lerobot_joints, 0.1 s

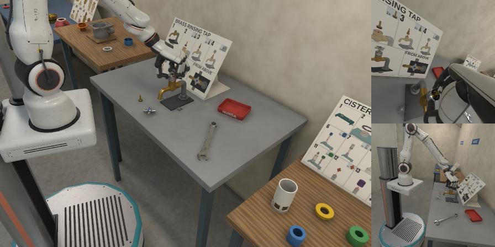R joints -25 5 131 -71 32 86, 545 142 974, 2 -2 -100, 96 -26 3, 18, tips 24 37 155, 25 88 156, 9 64 89, -14 60 79, -31 59 72. Torso joints 561. Base. Camera 223 -875 1570, 28 73 -62, 94 -33 4
{"j1.pos": -25.0, "j2.pos": 4.6, "j3.pos": 131.4, "j4.pos": -71.4, "j5.pos": 31.7, "j6.pos": 85.5, "grip.pos": 13, "thumb_x.pos": 23.9, "thumb_y.pos": 36.8, "thumb_z.pos": 154.9, "index_x.pos": 24.9, "index_y.pos": 87.9, "index_z.pos": 156.1, "middle_x.pos": 9.2, "middle_y.pos": 63.7, "middle_z.pos": 88.9, "ring_x.pos": -14.2, "ring_y.pos": 59.8, "ring_z.pos": 79.5, "little_x.pos": -31.3, "little_y.pos": 59.4, "little_z.pos": 72.1, "t1.pos": 560.9, "forward.pos": 0.0, "left.pos": 0.0, "turn_left.pos": 0.0}

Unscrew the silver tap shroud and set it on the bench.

{"j1.pos": -24.1, "j2.pos": 3.7, "j3.pos": 132.1, "j4.pos": -71.2, "j5.pos": 29.2, "j6.pos": 84.4, "grip.pos": 2, "thumb_x.pos": 25.0, "thumb_y.pos": 45.9, "thumb_z.pos": 152.4, "index_x.pos": 26.0, "index_y.pos": 81.1, "index_z.pos": 153.2, "middle_x.pos": 9.2, "middle_y.pos": 64.0, "middle_z.pos": 88.6, "ring_x.pos": -14.3, "ring_y.pos": 60.3, "ring_z.pos": 79.1, "little_x.pos": -30.7, "little_y.pos": 59.5, "little_z.pos": 71.7, "t1.pos": 560.9, "forward.pos": 0.1, "left.pos": -0.1, "turn_left.pos": 0.0}
